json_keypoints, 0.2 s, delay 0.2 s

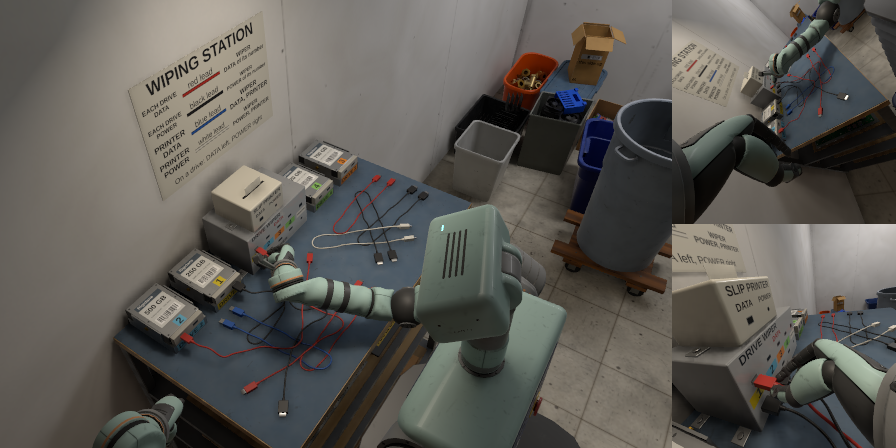R 616 -184 88, 83 -3 -56, -4 -100 0, 0, tips 11 31 104, 13 49 105, 6 36 61. L 416 310 233, 16 8 -98, -42 91 0, 7, tips 13 -25 105, 13 -54 105, 5 -37 62. Base. Camera -32 483 1132, 38 -58 -71, -84 -55 0
{"right": {"points": [516.0, -180.0, 154.3, 616.1, -174.2, 87.6, 615.3, -194.2, 87.6], "thumb": [10.6, 30.7, 104.0], "index": [13.3, 49.4, 104.7], "middle": [5.6, 36.5, 61.2]}, "left": {"points": [397.3, 300.6, 351.0, 410.1, 322.1, 232.9, 421.7, 297.3, 232.8], "thumb": [13.2, -25.3, 104.6], "index": [13.0, -53.9, 105.2], "middle": [5.1, -36.6, 62.4]}, "base": [0.0, 0.0, 0.000]}

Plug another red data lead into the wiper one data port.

{"right": {"points": [527.0, -175.6, 155.8, 627.1, -174.3, 88.9, 625.4, -194.2, 89.0], "thumb": [13.9, 44.0, 99.4], "index": [15.6, 35.4, 99.7], "middle": [5.6, 36.5, 57.1]}, "left": {"points": [398.0, 300.4, 350.8, 410.7, 321.9, 232.7, 422.3, 297.1, 232.6], "thumb": [13.0, -25.4, 104.5], "index": [12.8, -53.8, 105.2], "middle": [5.1, -36.6, 62.6]}, "base": [0.1, 0.0, 0.000]}
